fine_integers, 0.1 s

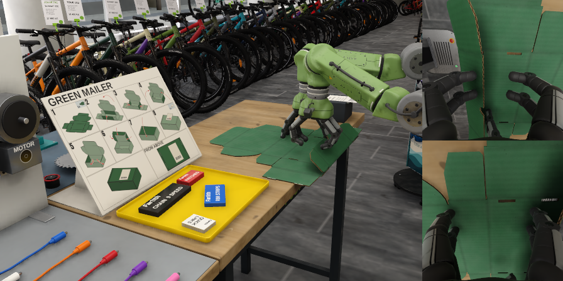R 578 -62 854, 0 0 -100, -100 0 0, 126, tips 19 -75 146, 18 74 147, -18 74 146, -18 -75 146. L 510 67 875, 3 0 -100, 100 1 3, 50, tips 18 32 131, 18 -33 130, -18 -34 130, -18 32 131. Base. Camera 106 1263 1341, 50 -80 -34, -85 -52 -4
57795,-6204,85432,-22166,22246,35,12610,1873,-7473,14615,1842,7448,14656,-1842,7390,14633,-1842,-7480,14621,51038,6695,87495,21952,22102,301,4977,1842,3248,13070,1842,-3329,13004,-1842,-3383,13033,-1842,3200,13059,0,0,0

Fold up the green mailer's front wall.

57515,-6292,84263,-22337,22121,85,11827,1842,-7381,14669,1842,7188,14790,-1842,7173,14723,-1842,-7362,14674,49159,6701,88626,21698,21842,927,4544,1842,3248,13170,1842,-2929,13204,-1842,-2883,13133,-1842,3301,13259,19,-4,-1
